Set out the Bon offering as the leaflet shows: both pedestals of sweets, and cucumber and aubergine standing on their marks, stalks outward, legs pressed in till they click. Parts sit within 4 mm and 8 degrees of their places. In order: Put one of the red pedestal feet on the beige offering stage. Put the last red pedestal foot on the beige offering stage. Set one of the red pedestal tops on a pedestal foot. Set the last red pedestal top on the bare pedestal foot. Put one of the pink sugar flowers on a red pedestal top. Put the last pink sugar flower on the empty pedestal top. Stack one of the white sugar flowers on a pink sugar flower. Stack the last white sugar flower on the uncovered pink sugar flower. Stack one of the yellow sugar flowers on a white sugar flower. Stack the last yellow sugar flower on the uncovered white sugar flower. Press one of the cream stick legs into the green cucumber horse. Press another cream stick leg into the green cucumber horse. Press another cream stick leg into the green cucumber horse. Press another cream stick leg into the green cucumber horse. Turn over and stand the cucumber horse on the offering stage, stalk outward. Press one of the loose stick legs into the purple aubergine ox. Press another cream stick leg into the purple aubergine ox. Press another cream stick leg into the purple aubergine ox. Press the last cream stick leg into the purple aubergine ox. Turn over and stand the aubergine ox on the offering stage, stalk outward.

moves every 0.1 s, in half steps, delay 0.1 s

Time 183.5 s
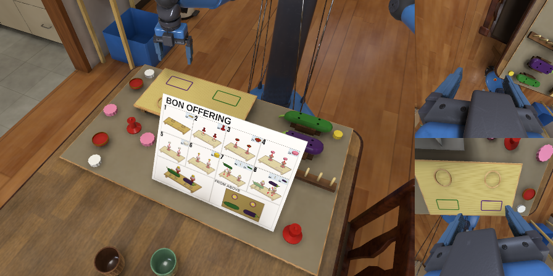C553 R467662459500600500403500524094e517628517 L650653378500600500403500524094e640614454

hold
B502500498
B506499494
B513498489
B519496484
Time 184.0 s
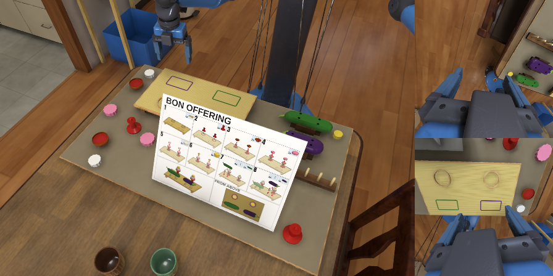C553 R466662459500600500403500525094e517628516 L647653376500600500403500525094e639614453

B524495480
B527495476
B530495473
B532494472
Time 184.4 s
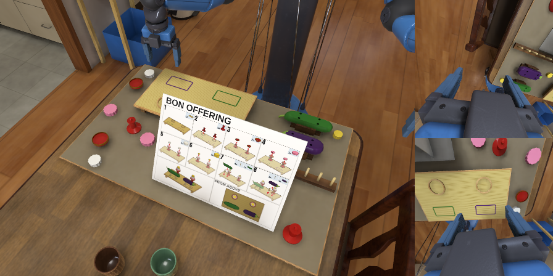C553 R456663457500600500405500531094e511628511 L631653361500600500405500531094e630614441

R501498502 B532494472
B531494473
B529494475
B525495478
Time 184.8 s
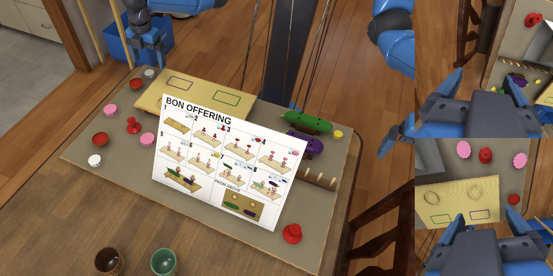C553 R442662455500600500408500540094e501628503 L608653343500600500408500540094e612614421

B520497481
B515498486
B509498492
hold
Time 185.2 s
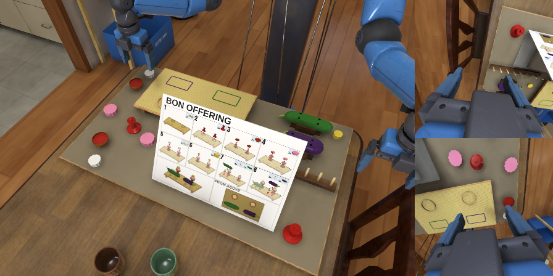C553 R435663455500600500410500544094e497628501 L596654336500600500410500544094e604614413

hold
hold
L501498502
hold
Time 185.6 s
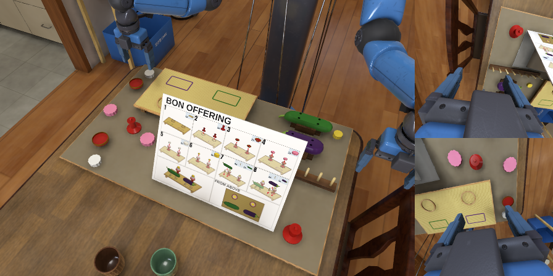C553 R436662456500600500410500544094e497628501 L596653337500600500410500544094e604614414

hold
hold
hold
hold
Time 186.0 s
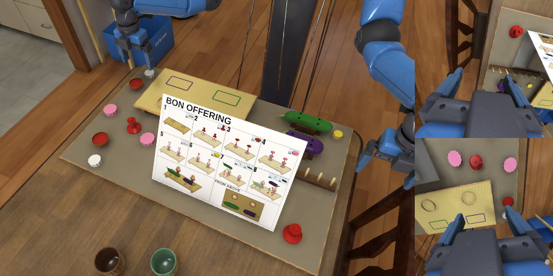C553 R435662455500600500410500544094e497628501 L596653336500600500410500544094e604614414

R501502502 L501502502
R500512500e500514500 L500512500e500514500
R500530500e500532500 L500530500e500530500
R500542500e500540500 L500542500e500540500
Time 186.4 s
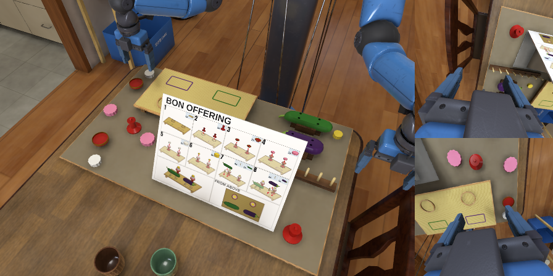C553 R436665456500600500410500544094e497629501 L596655337500600500410500544094e604615414

R500544500e500540500 L500544500e500540500
R500538500e500540500 L500538500e500540500
R500524500e499532498 L500524500e499530498
hold
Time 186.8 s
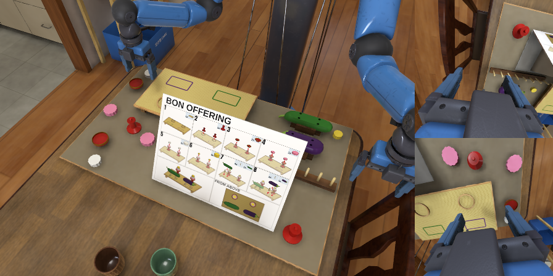C553 R436674455500600500410500544094e497638501 L596665336500600500410500544094e604624414

hold
hold
hold
hold
R492510482498500501460 L484510495496506505460
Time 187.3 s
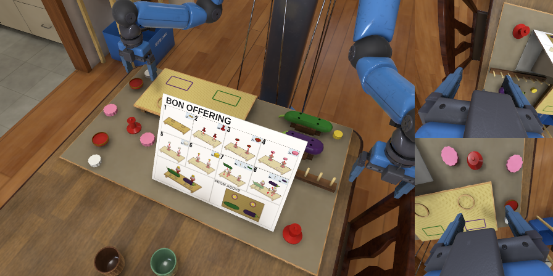C553 R435674455500600500410500544094e497640501 L596665336500600500410500544094e604626414

R483520461495500503460 L464520488491512508460
R475530443491500505460 L446530482487516510460
R470536430489500504500 L434536477485520513500
R468538422489500504466 L432538476482522517466
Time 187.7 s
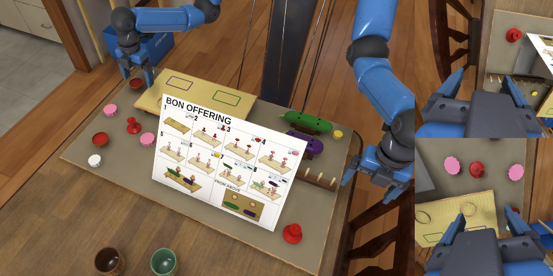C553 R432678448498600497410500544083e494639498 L589669334495600494414499551083e602627415

R468540422490500506500 L430538477482522517500
R469540428488500507500 L429538476481522515500
R473540435488500507500 L429538476479522516500
R481540458491500505500 L430536477480522518500
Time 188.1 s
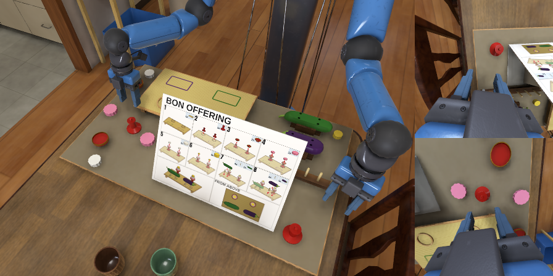C553 R425687431495599489410500544049e488636491 L574678329482597484424497565049e599628417

R491534480495500503500 L430536477482522517500
R496520493 L433538478481522515500
L439538481483522514500
L458538487486516512500
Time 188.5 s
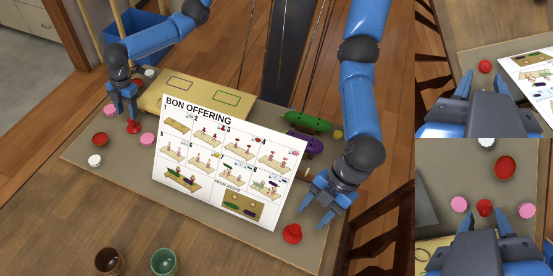C553 R422695425493599485410500544049e486634488 L558686324467591475437498577049e597627416

L479534491491510508500
L494520497
L500506500
L500500500498500501500
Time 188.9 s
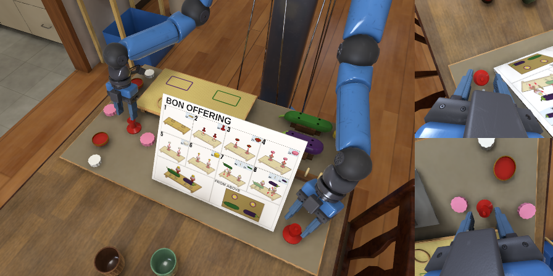C553 R422695425492599485410500544049e486634488 L552693322459587472444500583049e596625414

hold
hold
hold
L501516502
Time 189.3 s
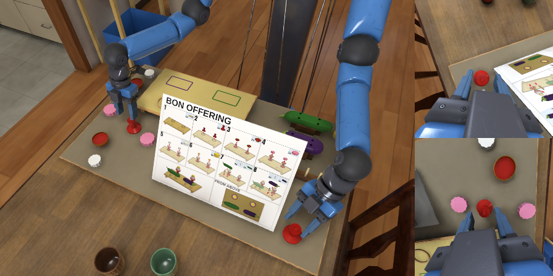C553 R422695425492599485410500544049e486634488 L552693322459587472444500583049e596625414

L501532502
L500540500
L500542500
L500538500
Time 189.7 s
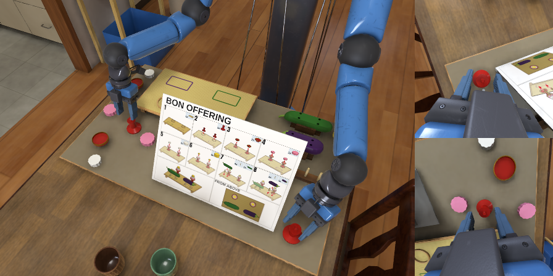C553 R422694425492599485410500544049e486634488 L552702322459587472444500583049e595623411

L498528501
L500514500
hold
hold
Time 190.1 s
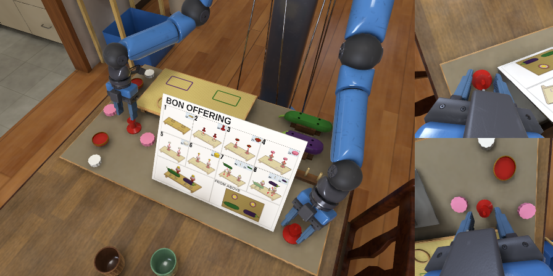C553 R422695425492599485410500544049e486634488 L552706322459587472444500583049e594621409

L500498500500500500476
hold
hold
hold
hold
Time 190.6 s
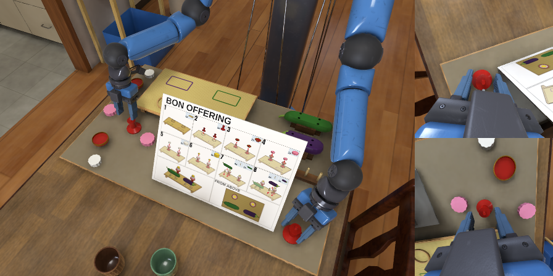C553 R422695425492599485410500544049e486634488 L552706322459587472444500583048e594621409

hold
hold
hold
L501472502500500500493
L504444503
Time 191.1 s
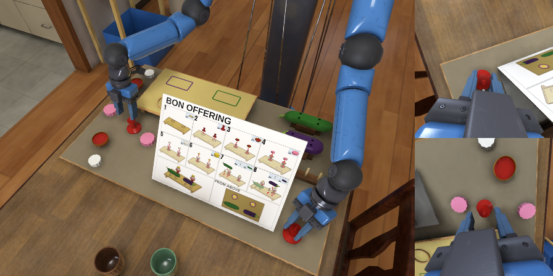C553 R422694425492599485410500544049e486634488 L552706322459587472444500583030e594621409

L519428514500500500504
L539422529
L561444544
L575474556
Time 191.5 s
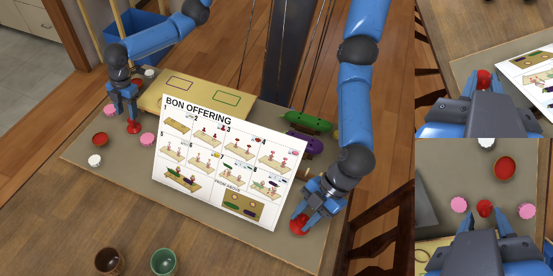C553 R422695425492599485410500544049e486634488 L556691325459587471444501583030e598629419

L573492569
L558496580501502502500
L518498589500504500500
L476496592502506499500
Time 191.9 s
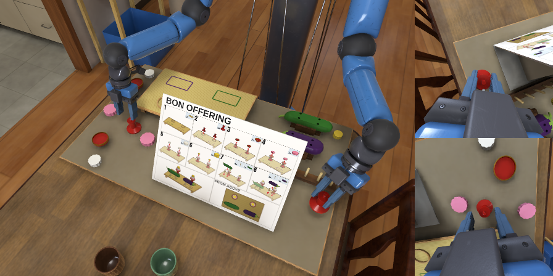C553 R422694425492599485410500544049e486634488 L571687339458586472444500583030e605637435

L446496588502508499500
R500500500 L430496580500508500500
L424496577501506502500
L426496576501506502500
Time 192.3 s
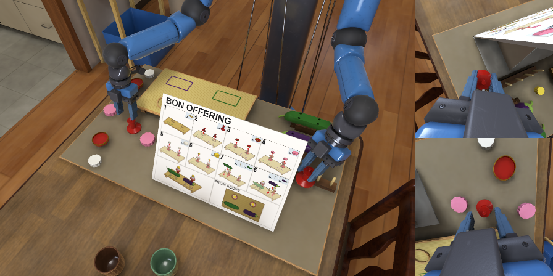C553 R422694425492599485410500544049e486634488 L561686358458587474448501586030e605641451

L426494576501508502500
L426494576501508502500
L426494576501508502500
L428494575500506500500
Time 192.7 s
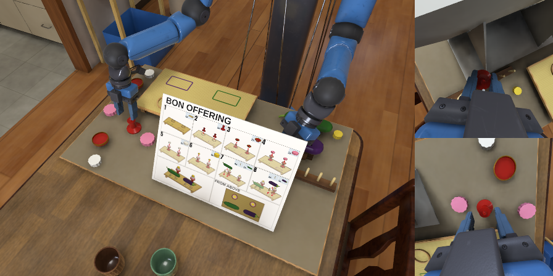C553 R422694425492599485410500544049e486634488 L545685375456587476452500588030e607641460

L426494576500506500500
L426494576501508502500
L428494575501508502500
L428494575501506502500
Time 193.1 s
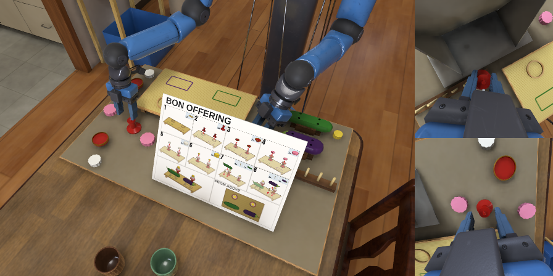C553 R422694425492599485410500544049e486634488 L529684392455587478457500590030e608642464

L426494576501506502500
L425494574500508500500
L425494574500508500500
L427496573501508502500
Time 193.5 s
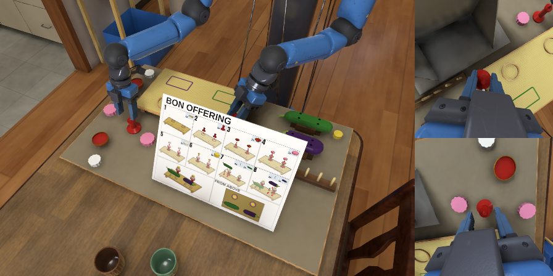C553 R422694425492599485410500544049e486634488 L512682409454587480461501592030e606642463

L432512570503506501500
L439528564502506499500
L462540539500506500500
L484542516
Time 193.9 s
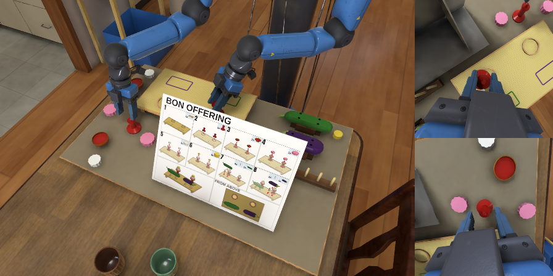C553 R422694425492599485410500544049e486634488 L497685425454587483466500594030e600641461

L497526504
L500508500
hold
hold
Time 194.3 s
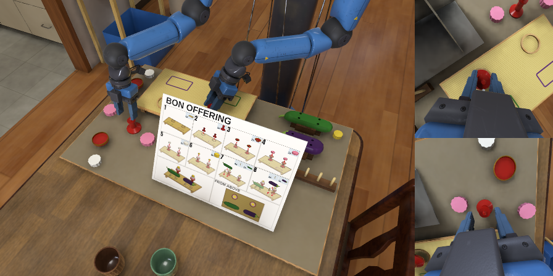C553 R422694425492599485410500544049e486634488 L495691427453587483467500594030e599641461

hold
L501510502
L502520503
L501520502
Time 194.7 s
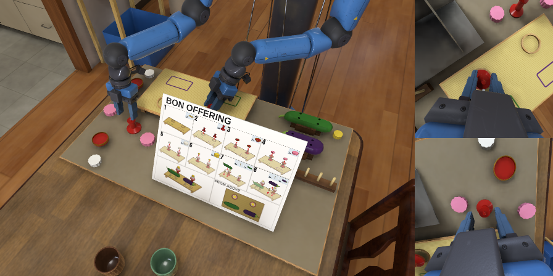C553 R422695425492599485410500544049e486634488 L495692427453587483467500594030e599641461

L501516502
hold
hold
L501504502500500500516
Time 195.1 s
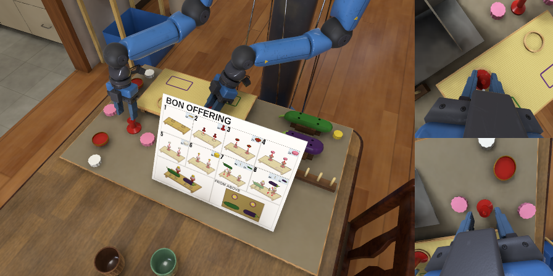C553 R422694425492599485410500544049e486634488 L495695427452586483467500594030e599641461

hold
hold
L500502500
hold
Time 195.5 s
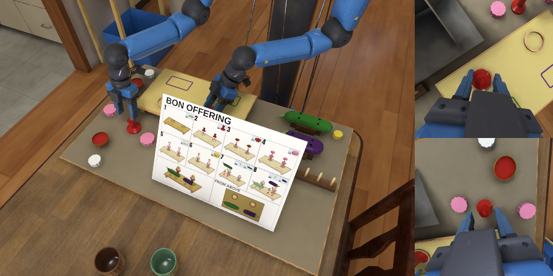C553 R422695425492599485410500544049e486634488 L495696427452586483467500594046e599641461

hold
R501516502 L500482500
R501532502 L500462500
R501540502 L500446500
R500542500 L500442500
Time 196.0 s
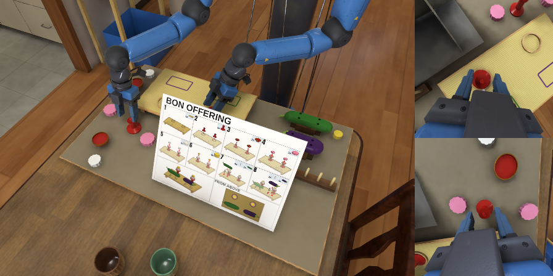C553 R423698425492599485410500544049e486634488 L495692427452586483467500594046e599641461

R501538502 L500460500
R503530501 L500484500
R503516501
R500504500
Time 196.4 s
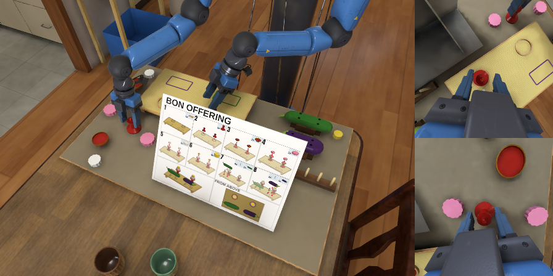C553 R423707425492599485410500544049e485634487 L495683427452586483467500594046e599641461

hold
R500498500500500500476
hold
hold
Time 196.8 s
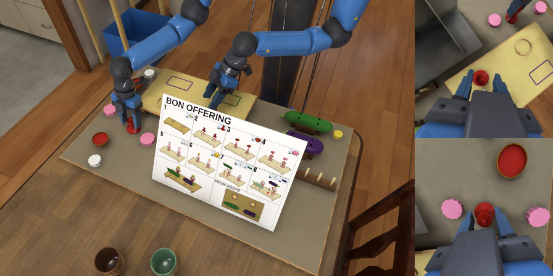C553 R423707425492599485410500544048e485634487 L495683427452586483467500594046e599641461

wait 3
R501500502500500500492
hold
R500500500500500500504
R500500500
hold
hold
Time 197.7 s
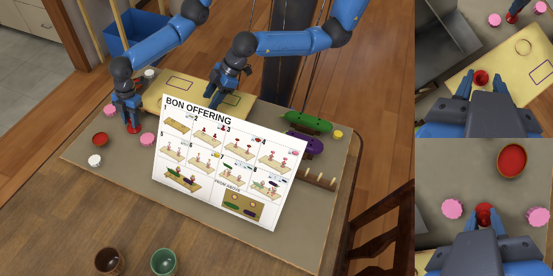C553 R423707425492599485410500544030e485634487 L495683427452586483467500594046e599641461

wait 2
R501472502
R507444505
R530436525
R558442546
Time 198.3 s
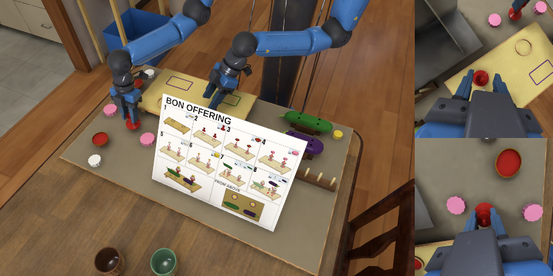C553 R424699426492598484410500544030e486635489 L495683427452586483467500594046e599641461

R574458559
R582472564
R586478567
R581482562
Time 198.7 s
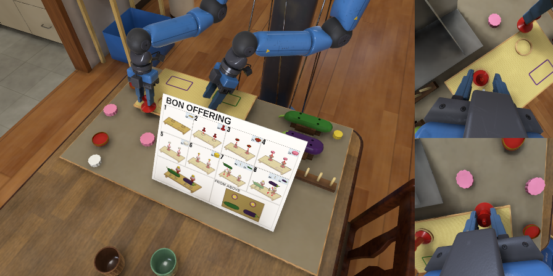C553 R441690439492598484410500544030e501640501 L495683427452586483467500594046e599641461

R559502545
R535522526
R514518513
hold
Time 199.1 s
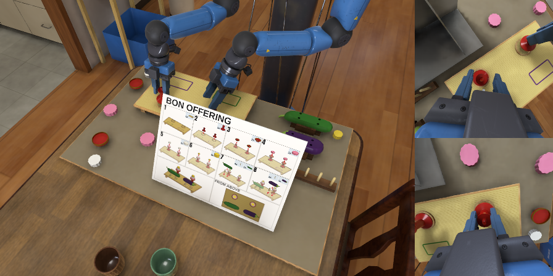C553 R452692448492599485410500544030e512642512 L495683427452586483467500594046e599641461

R500500500
hold
hold
R501512502
R502526499
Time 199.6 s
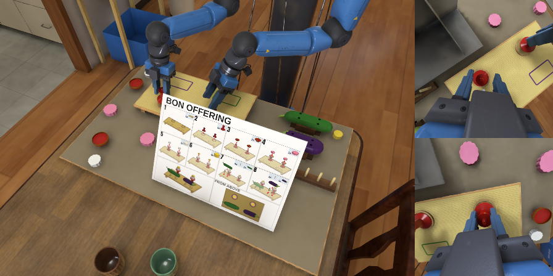C553 R452692448492599485410500544030e513642513 L495683427452586483467500594046e599641461

R502524499
R500516500
R500508500
hold
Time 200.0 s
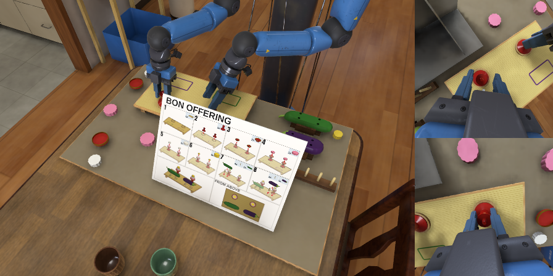C553 R452697448492599485410500544030e513642513 L495683427452586483467500594046e599641461

R501502502
hold
R500502500499500498516
hold
hold
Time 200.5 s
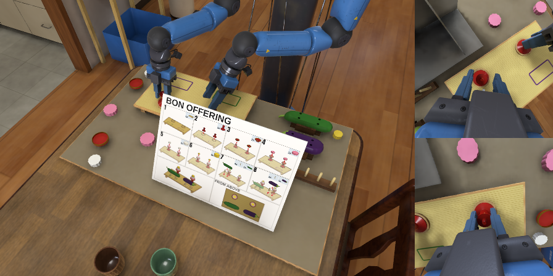C553 R452697448492598484410500544030e513642513 L495683427452586483467500594046e599641461

hold
hold
hold
R501474502
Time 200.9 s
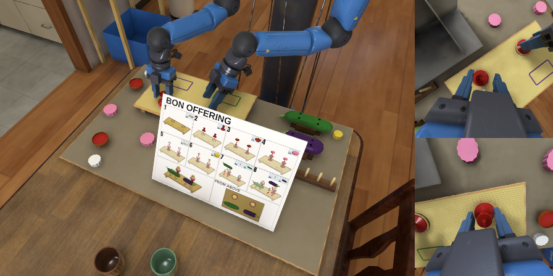C553 R452697448493598484410501544046e513642513 L495683427452586483467500594046e599641461

R497448504500500500531
R486438515
R469444531
R451478548
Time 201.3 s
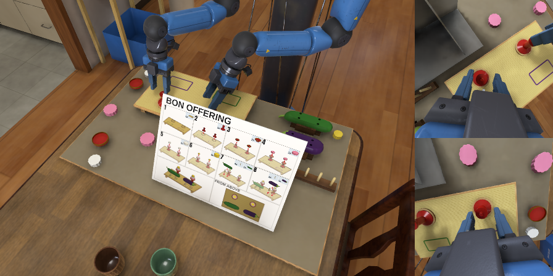C553 R449685452493598484410501544050e512642512 L495683427452586483467500594046e599641461

R438516560
R432534566
R431536569
R431534569
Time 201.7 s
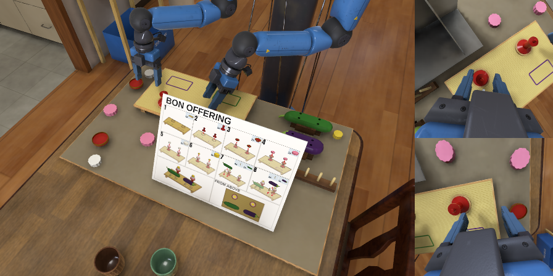C553 R436690464493598484410501544077e510642511 L495683427452586483467500594046e599641461

R433534568
R434536567
R439538562
R457540542
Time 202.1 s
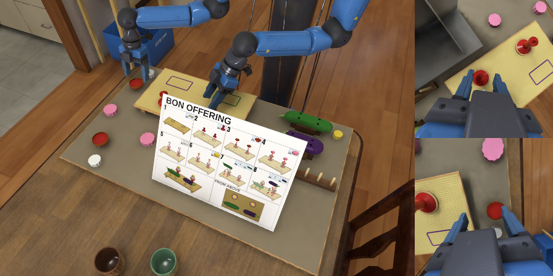C553 R420699480493598483410501544077e501641509 L495683427452586483467500594046e599641461

R480538521
R492524507
hold
R500500500
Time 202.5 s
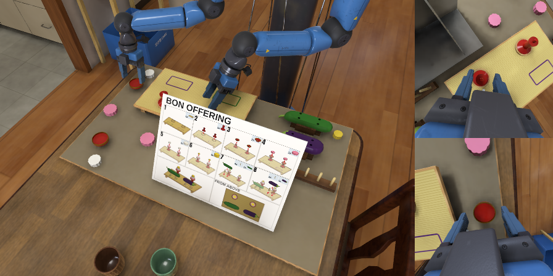C553 R417704483493598484410501544077e499641509 L495683427452586483467500594046e599641461

hold
hold
R500520500
R502540499
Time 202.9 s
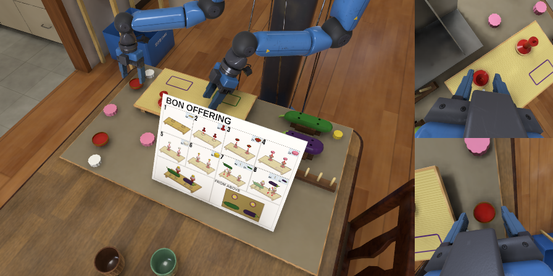C553 R417704483493598484410501544077e499641509 L495683427452586483467500594046e599641461

R503544501 L500500500
R501538502501498502500
R500522500
hold
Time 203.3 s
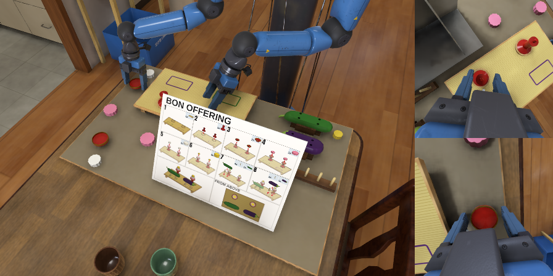C553 R417714483493599484410500543077e498641509 L495683427452586483467500594046e599641461

hold
R501498502500500500476
hold
R500500500
hold
